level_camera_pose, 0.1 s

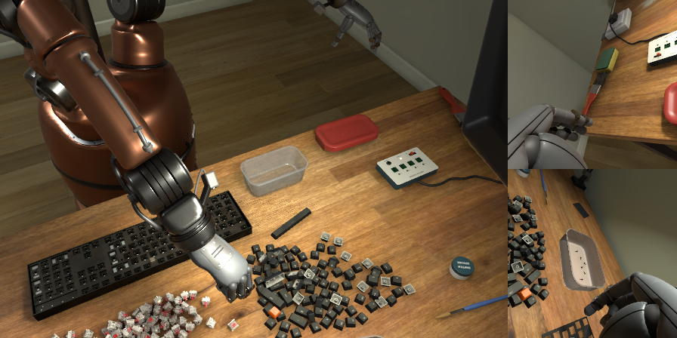R -36 621 328, -1 100 0, 80 1 -60, 17, tips 13 18 104, 13 60 105, 5 36 63, -9 34 55. L 254 590 977, 0 100 0, -97 0 24, 81, tips 13 10 103, 18 -89 104, 3 -89 105, -11 -90 102. Camera 770, 0 73 68, 100 0 0
R491655332499600500580501440017t500500500i500500500m500500500r500500500 L563648494500600500403500524081t500500500i500500500m500500500r500500500

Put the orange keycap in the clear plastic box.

R501661334499600500576501435018t500499500i500501500 L566646502
